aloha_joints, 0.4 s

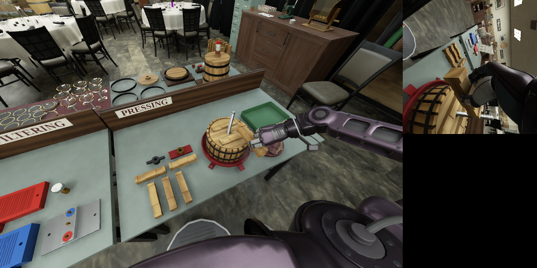R joints 67 98 -85 115 138 -49 -118, 358 -296 1019, 47 18 -86, -17 98 11, 26, tips 13 19 104, 19 58 105, 5 58 105, -9 35 47, -18 35 42. Torso joints 732. Base. Head -14 52. Camera 122 -22 1447, 60 -15 -78, -25 -97 0
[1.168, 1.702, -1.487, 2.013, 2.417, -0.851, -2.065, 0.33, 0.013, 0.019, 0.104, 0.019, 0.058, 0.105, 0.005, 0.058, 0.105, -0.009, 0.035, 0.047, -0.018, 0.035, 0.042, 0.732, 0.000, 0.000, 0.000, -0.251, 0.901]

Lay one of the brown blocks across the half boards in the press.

[1.204, 1.437, -1.419, 1.561, 2.468, -1.064, -2.129, 0.14, 0.014, 0.042, 0.097, 0.018, 0.046, 0.102, 0.005, 0.045, 0.101, -0.009, 0.035, 0.047, -0.018, 0.035, 0.042, 0.732, 0.000, 0.000, 0.000, -0.251, 0.901]
